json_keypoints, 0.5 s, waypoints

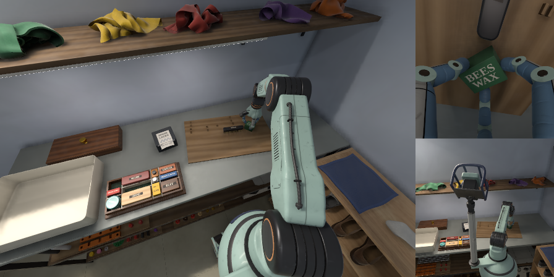R 579 -285 50, 1 -1 -100, 91 -41 1, 49, tips 0 -32 147, 28 16 147, -28 17 147. Base. Head -19 53. Camera 39 186 765, 57 -19 -80, -32 -95 0
{"arm": {"points": [578.1, -284.4, 170.2, 547.4, -270.9, 49.9, 610.4, -299.3, 50.5], "thumb": [0.0, -32.4, 146.9], "index": [28.2, 16.3, 146.9], "middle": [-28.3, 16.5, 147.0]}, "base": [0.0, 0.0, 0.000], "head": [-0.323, 0.921]}

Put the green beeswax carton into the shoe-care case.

{"arm": {"points": [578.2, -284.0, 192.8, 555.7, -274.1, 72.6, 602.3, -295.1, 73.1], "thumb": [0.0, -21.4, 142.9], "index": [16.1, 9.3, 141.9], "middle": [-14.4, 8.3, 141.4]}, "base": [0.0, -0.2, 0.000]}
